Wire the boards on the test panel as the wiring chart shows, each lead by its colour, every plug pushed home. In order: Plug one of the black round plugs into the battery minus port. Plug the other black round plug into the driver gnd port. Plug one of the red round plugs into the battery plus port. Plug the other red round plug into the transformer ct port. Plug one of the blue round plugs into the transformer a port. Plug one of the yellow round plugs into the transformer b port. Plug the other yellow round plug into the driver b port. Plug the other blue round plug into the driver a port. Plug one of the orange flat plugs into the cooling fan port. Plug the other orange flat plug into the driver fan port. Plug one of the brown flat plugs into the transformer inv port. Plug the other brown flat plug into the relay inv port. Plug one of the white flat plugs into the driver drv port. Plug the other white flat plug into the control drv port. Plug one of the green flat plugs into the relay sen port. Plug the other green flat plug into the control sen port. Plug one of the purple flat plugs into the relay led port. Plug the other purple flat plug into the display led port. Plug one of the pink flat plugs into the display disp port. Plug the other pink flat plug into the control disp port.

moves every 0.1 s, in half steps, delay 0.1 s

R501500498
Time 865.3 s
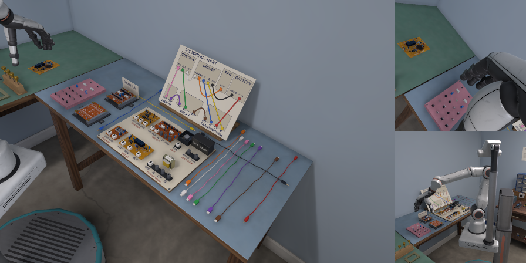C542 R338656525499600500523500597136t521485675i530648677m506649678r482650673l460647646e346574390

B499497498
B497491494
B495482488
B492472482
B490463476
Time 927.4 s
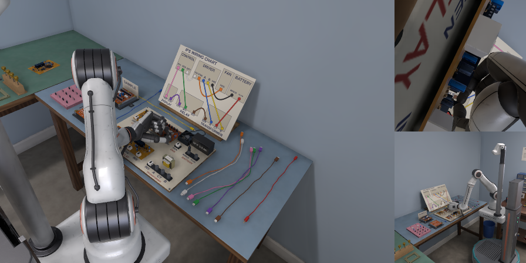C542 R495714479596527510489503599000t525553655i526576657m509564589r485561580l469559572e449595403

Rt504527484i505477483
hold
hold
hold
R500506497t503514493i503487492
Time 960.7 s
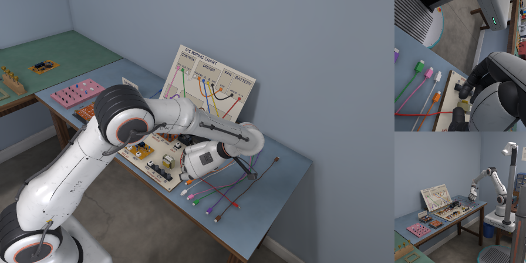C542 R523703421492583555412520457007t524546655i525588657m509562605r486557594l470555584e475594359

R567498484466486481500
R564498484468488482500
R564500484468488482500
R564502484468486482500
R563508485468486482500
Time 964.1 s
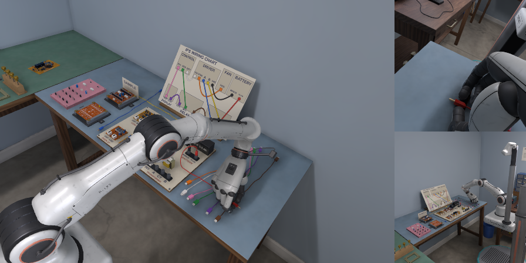C542 R561728402521597485440501420005t524547654i525586657m509562605r486557594l470555584e489629381

Rt500503500i501495500
Ri501495500
R499502498t500503500i501495500
Rt500499500i499500500
Rt500502499i500497498m500500499r500500499l500501499
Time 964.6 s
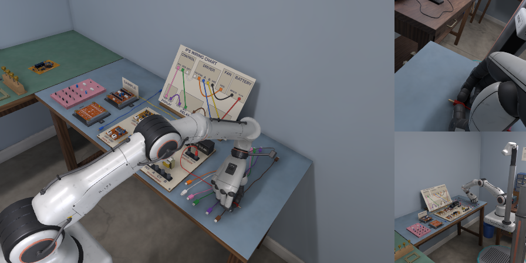C542 R561728402521597485440501420000t525552654i526579657m509562605r486557594l470555584e489629382

R499500498t500503499i500496498m500500498r500500497l500501498
Rm500500497
R499500498l501500498
hold
hold
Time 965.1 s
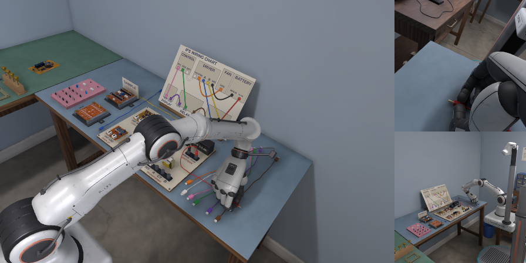C542 R561728402521597485440501420000t524552654i526578656m509562602r486557591l470556582e489629382

R499488498
R497476500
R496462501508504504500t500504498m500500499r500501499
R488456502516508507500i501497499m500500498r500501498l500500499
R480448504524512511500t501505498i501496498
R469446507529514513500t501505498i501495498m500500498r500501498l500500498
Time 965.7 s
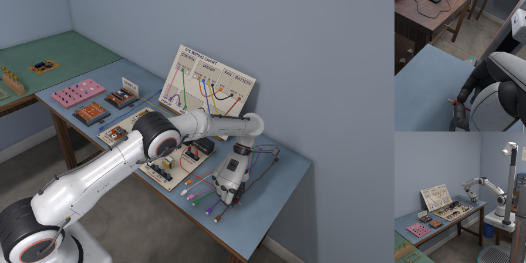C542 R560721403518598490437504422000t524553654i526578656m509562601r486558590l470556581e488624379

R464446509530516514500t501506498m500500498
R459450513531516516500t501507497i501494497
R456456513531516516500i501493497r500500499l501501499
R452462514531516516500t501508496i501492496
R447466515533516515500t501509496
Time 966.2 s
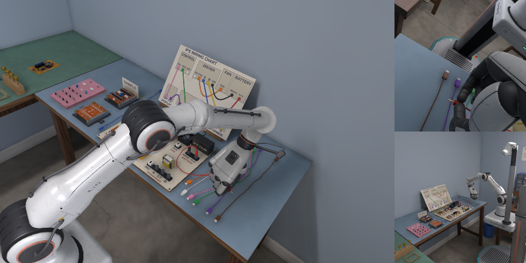C542 R550708408506599516426515435000t525553654i526577657m509562599r486558588l470556579e484609369

R444472517533514515500i502491495m500500499
R441478517531514516500
R440484518531514516500t501510495i502490495r499500499
R439490516533516515500
R439492516531516516500t501512495i501489494m500500499l500500499
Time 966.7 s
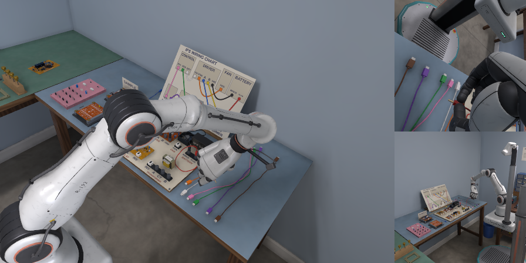C542 R533701415498589546414523453000t525553654i527577657m510562598r486558587l470557579e475594358

R437492518532514518500
R440494518533514515500t502513494i503488493m499500499r500501498
R439496516533514515500
R437494518531514516500t502514493i503487492m500500499l501500499
R437494518531514516500
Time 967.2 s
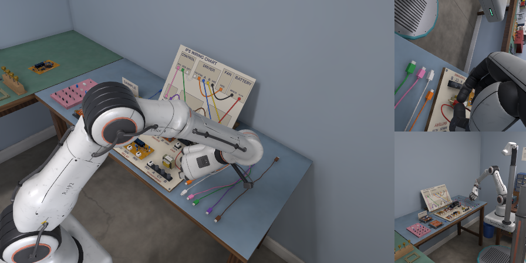C542 R517698422496571570406522473000t525554655i528577657m509562597r486559585l469557578e469587351

R440494518533514515500t501514492i501485491m500500498r500500499
R439496516533514515500
R437496518533514515500t502516492l500501499
R436498519533514515500
R438504519530514514500t503517491i504484490m500501499r500501499
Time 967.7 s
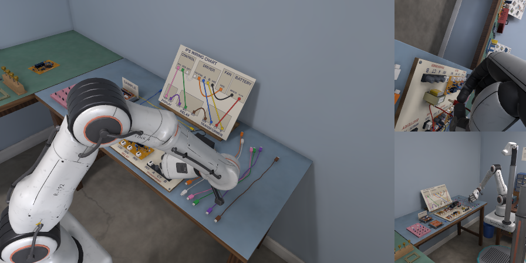C542 R502696427499550587402515491000t524554655i526577657m509562595r486559585l469557577e465584348

R444518517531514516500
R455528511530514514500t503518490i504483489r500501499l501500499
R475520505519508508500
R492506499508502504500t503519489i504482488m500500499r500500499
hold
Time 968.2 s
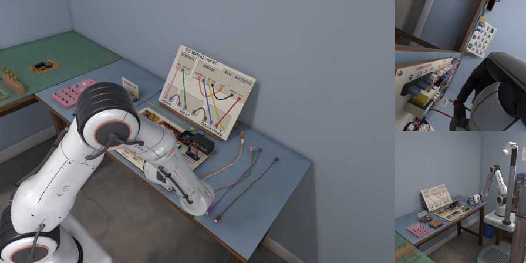C542 R491699432507528596400505506000t525554655i526577657m509563594r486560583l470558576e469587349

R499500498t503518490i504482489m500500498r499501498l500501498
Rt502515492i503486491m500501496r499501497l500501497
Rt502512494i503488493r500501497
R497500500i502488493r500501498
hold
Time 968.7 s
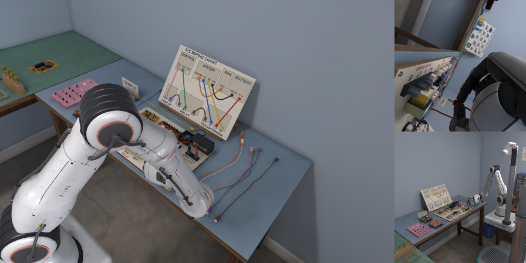C542 R490699432506527596400504505000t525554655i528577657m509564590r486560580l469559573e470588350

R497498500
hold
hold
hold
hold
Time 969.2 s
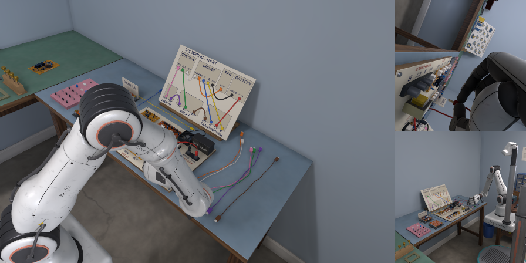C542 R490699432506527596400504505000t525554655i526577657m509564589r486561580l469559572e470587350

hold
R499520498498500501500
R499540498497502503500
R500544500498502504500
R499536498t502513493i503487493
R500528497498500501500l500501500
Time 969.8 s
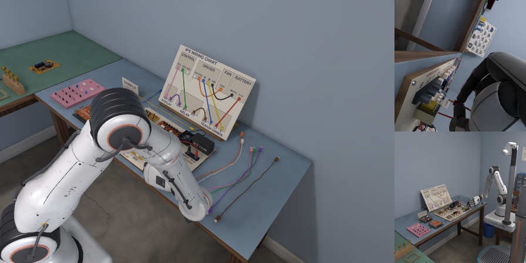C542 R490707432506528596400502506000t525554655i526577657m509564589r486561580l469559572e476593352

R500522497t501512493i502488493
R499518498t501512494
R499514498
R499508498
Rt502513493i503487492
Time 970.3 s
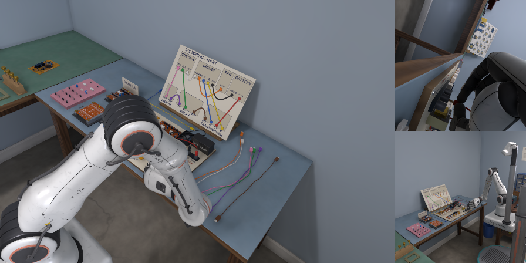C542 R490712432506529596400501506000t525554655i526577657m509564589r486561580l468560572e479595353

Rt502516491i503485490
Rt503519490i504482489
Rt503521488i504480487
Rt504525485i505477484
R499504498t505526484i506476483
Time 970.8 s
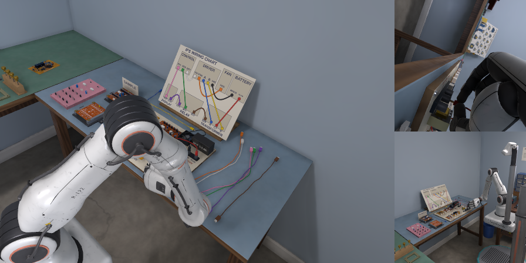C542 R490713432506529596400501506000t524554655i526577657m509564589r486561580l468560572e479596353

R499510498
R499514498
R499514498
R497516497
R497516497
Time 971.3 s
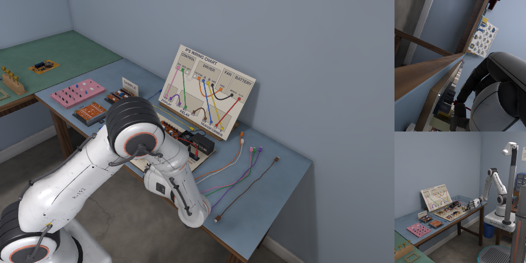C542 R490714432506529596400501506000t524554654i526577657m509564589r486561580l468560572e480597354

hold
hold
hold
R497506497t503513493i503486492
R497504497t501500500i500499500
R499502498t500499500i500501500
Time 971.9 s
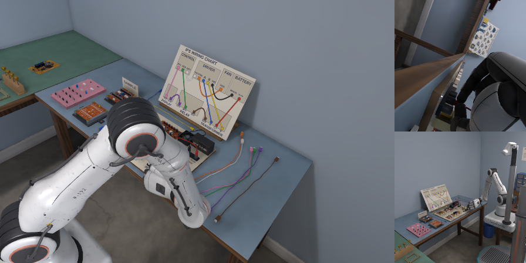C542 R490715432506529595400501506000t523554654i526577657m509564589r486561580l468560572e481597354

R499502498t500498500i499502500
Rt500498500i500503500
R499498498t500497500i500503500
R498490488t501493500i499508500m500497504r500497504l501497503
R498480478t501495500i499507499m500499508r500496505l500498504
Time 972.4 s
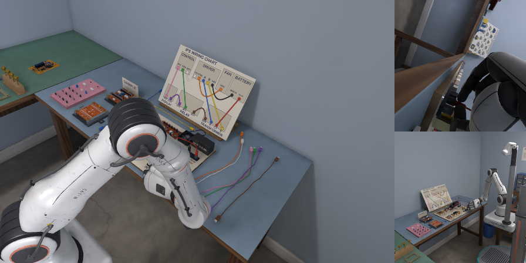C542 R490715431506529596400501506002t523549655i526583657m509563590r486560581l469559573e481597353

R498470476i499504499m500499508r500498509l501497508
R498462476m500500509r500500506l501499505
R497452471m500500508r500500504
R499448473m500500506r500500503l501500502
R498466481r500500503l500500502
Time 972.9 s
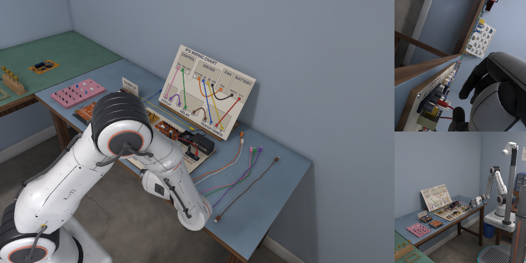C542 R490705425506529595400501506007t524546655i525587656m509562603r486558589l469556580e475591348

Rm500500502r500500503l500500502
R498500501r500500503l500500502
Rr500499502l501500502
R497496497
R486482483l501499501
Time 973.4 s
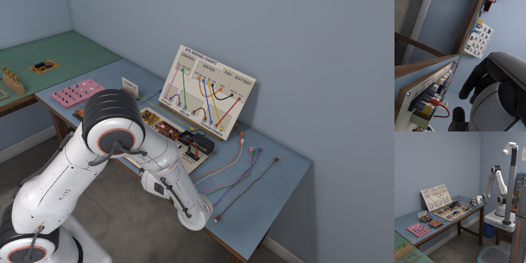C542 R489703423506529596400501506007t524546655i525587656m509562605r486557594l470556584e472588346

R472464466
R465454454
R465454454
R477472472
R490490490
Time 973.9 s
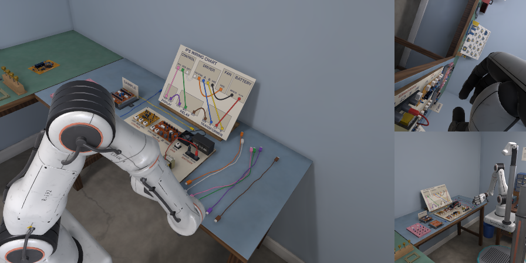C542 R482693414507529595400502507007t524546655i525587656m509562605r486557594l470555584e462581340

hold
hold
hold
hold
B501502500
B504509500
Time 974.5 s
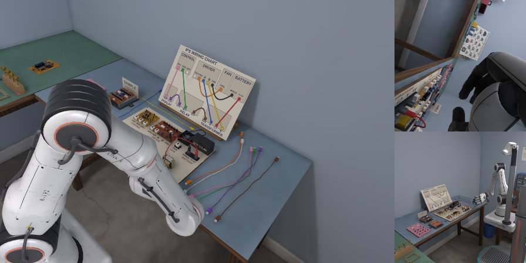C542 R482693413506529596400501506007t524546655i525587656m509562605r486557594l470555584e460580339

B508519500
B512529500
B515539500
B518546500
B521552500
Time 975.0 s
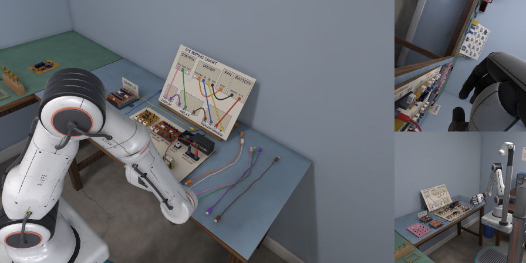C542 R476693424506529596400501506007t524546655i525587656m509562605r486557594l470555584e455580351

B523556500
B525561499
B526563499
B526563500
B524561500
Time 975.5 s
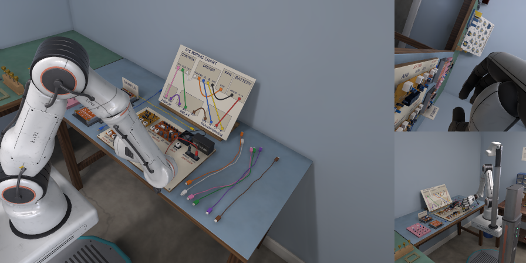C542 R458693457506529596400501506007t524546655i525587656m509562605r486557594l470555584e435580387

B523557500
B521552500
B519546500
B516539500
B512529500
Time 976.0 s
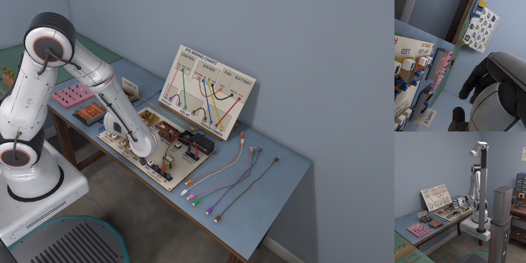C542 R445693483506529596400501506007t524546655i525587656m509562605r486557594l470555584e423580409

B508520500
B504510500
hold
hold
hold
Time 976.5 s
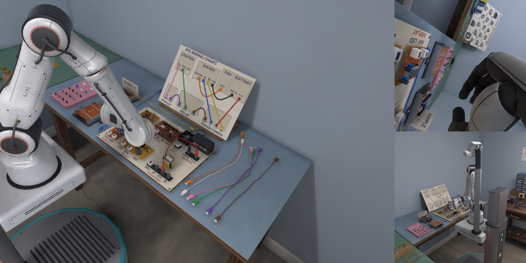C542 R440693492506529595400502506007t524546655i525587656m509562605r486557594l470555584e418580417

hold
R500500503499498498500
R504500517497490490500
R509502536494480479500
R511504545490474475500
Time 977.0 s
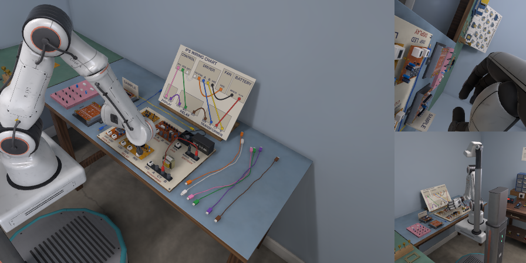C542 R440693493504530595400504503007t524546655i525587656m509562605r486557594l470555584e418580418

R511504545490472475500
R511502545491474476500
R511502545490474475500
R510502544490476475500
R510502544491476476500
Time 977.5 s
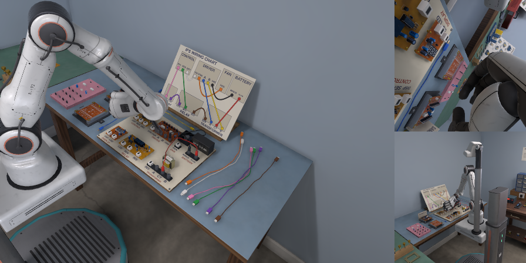C542 R443695505488539591406526477007t524546655i525587656m509562605r486557594l470555584e417581426

R510502544491474476500
R511502542490474475500
R510502544490476475500
R510502544491476476500
R510502544491476476500
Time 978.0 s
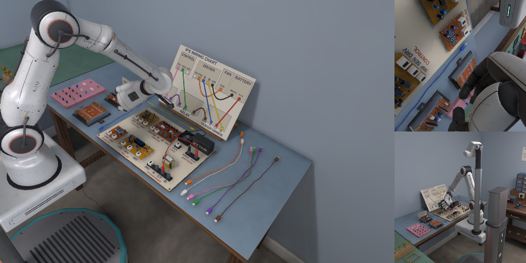C542 R445697518476553582425544450007t524546655i525587656m509562605r486557594l470555584e416583436

R513502544493476475500
R510502544493476475500
R510502544490474475500
R510502544490476475500
R510502544493476475500
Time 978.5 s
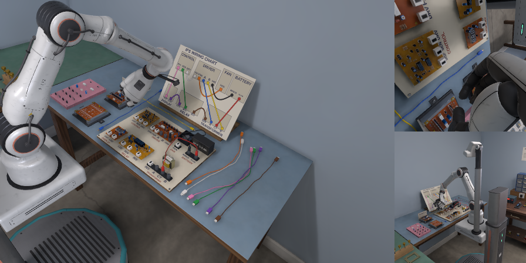C542 R448698529471564571449552432007t524546655i525587656m509562605r486557594l470555584e416586443

R509502542493476475500
R510502544493476475500
R510502544490474475500
R510502544490474475500
R510502544493476475500
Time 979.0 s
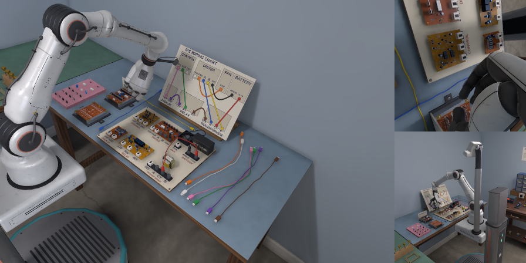C542 R451700541471577557480553418007t524546655i525587656m509562605r486557594l470555584e415592454

R510502544493476475500
R509502542493476475500
R508502545493474475500
R508504545493474475500
R510504544491476474500
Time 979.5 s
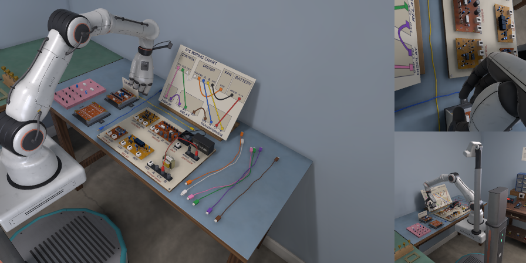C542 R454702553478587544513547413007t524546655i525587656m509562605r486557594l470555584e412599465

R510502544491476474500
R510502544493476475500
R510504544493474475500
R509506542493474475500
R509506542493474475500
